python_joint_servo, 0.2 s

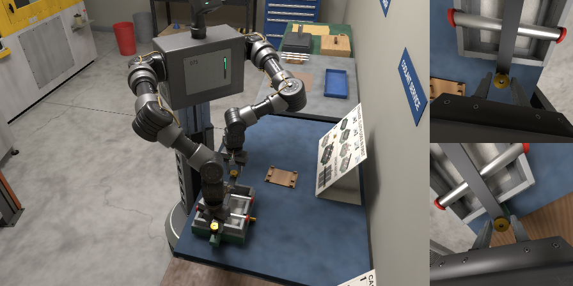R joints 94 15 -132 76 -51 13 -146, 595 -208 965, 0 0 -100, 87 50 0, 40. L joints 84 -5 -111 104 -71 -10 150, 377 -8 964, 0 0 -100, -74 -68 0, 40. Torso joints 892. Base. Camera 1289 -518 1954, -71 33 -62, 44 90 -3
right.servo_j([1.644, 0.262, -2.298, 1.323, -0.888, 0.230, -2.543])
right.gripper.move(0.040)
left.servo_j([1.471, -0.079, -1.941, 1.815, -1.242, -0.178, 2.625])
left.gripper.move(0.040)
torso.move(0.892)
base.move(0.000, 0.000, 0.000)

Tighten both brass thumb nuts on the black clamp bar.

right.servo_j([1.643, 0.262, -2.297, 1.323, -0.889, 0.229, -2.541])
right.gripper.move(0.002)
left.servo_j([1.472, -0.078, -1.941, 1.815, -1.243, -0.179, 2.622])
left.gripper.move(0.000)
